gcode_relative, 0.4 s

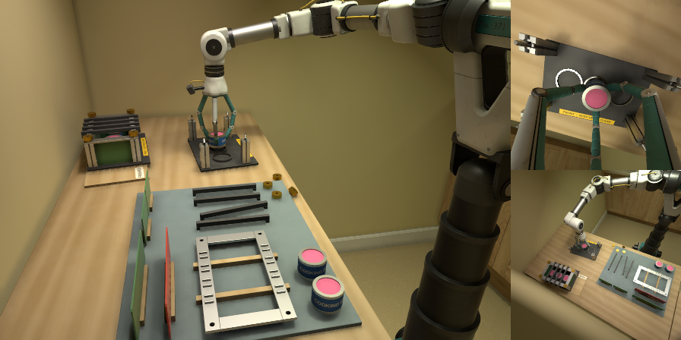R 466 -607 58, 0 0 -100, -24 -97 0, 48, tips 0 -29 199, 26 16 199, -27 16 199. Base. Camera 683 558 521, -26 -86 -44, -96 28 1

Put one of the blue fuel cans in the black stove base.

G91 G1 X0.5 Y-0.4 Z-8.5 A0.0 B0.0 C0.0 S33.2
